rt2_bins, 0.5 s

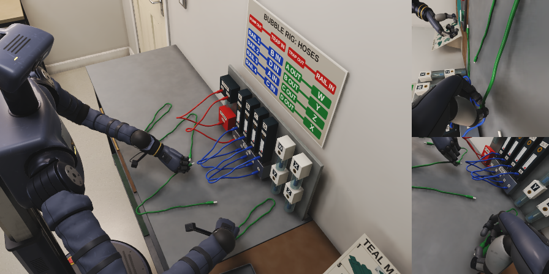R 467 -319 50, -11 11 -99, 71 71 0, 11, tips 17 28 106, 17 66 108, 6 44 74, -10 40 66, -22 39 59. L 502 28 39, 73 10 -68, -14 99 0, 0, tips 16 -36 124, 16 -56 125, 7 -45 63, -10 -43 56, -22 -42 51. Base. Camera 170 -858 1157, 30 64 -71, 90 -43 0

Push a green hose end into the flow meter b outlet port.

0 167 206 136 127 128 176 223 128 128 128 128 128 128 128 128 128 128 128 128 128 128 128 128 128 128 128 128 128 255 128 128 128 128 128 128 128 128 128 128 128 128 128 128 128 128 128 128
